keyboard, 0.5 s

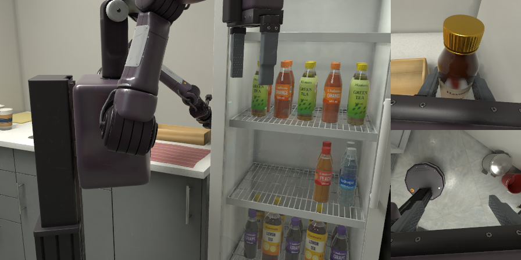R 88 46 572, 0 100 -1, 24 0 -97, 110. L 114 388 1667, 46 52 72, 85 0 -53, 49. Base. Camera 1398, 0 24 97, 100 -2 0

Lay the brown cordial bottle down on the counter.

L> a19 r44 s21 k17 q2 j9 x9
